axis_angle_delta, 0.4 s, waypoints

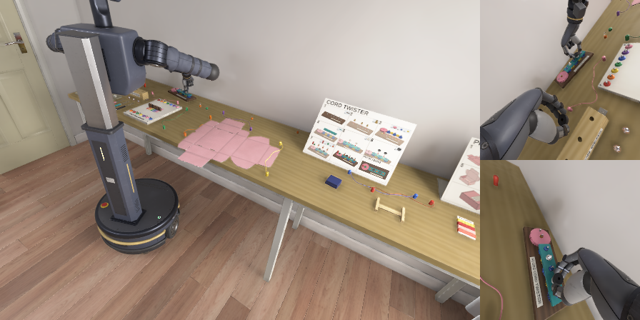R 606 -137 58, 0 0 -100, 95 30 0, 16, tips 15 32 123, 24 63 125, 6 63 125, -10 40 60, -21 39 54. L 520 170 133, 1 0 -100, -70 71 -1, 19, tips 15 -30 125, 24 -63 125, 6 -64 126, -9 -41 62, -21 -39 57. Base. Camera -1022 -819 723, 80 12 -59, 20 -98 8

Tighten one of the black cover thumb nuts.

right position: 0.1 0.4 -0.1; rotation: 0.00 0.00 -1.00 49.9; gripper: 0.1; thumb: 0.2 1.3 -0.4; index: -0.1 -0.8 -0.2; middle: 0.0 -0.8 -0.3; ring: 0.0 0.1 -0.3; little: 0.0 0.1 -0.2
left position: 0.0 0.0 0.0; gripper: 0.4; thumb: 0.0 -0.3 -0.1; index: 0.0 0.2 -0.1; middle: 0.0 0.2 0.0; ring: 0.0 0.0 0.0; little: 0.0 0.0 0.0
base: 0.0 0.0 0.0
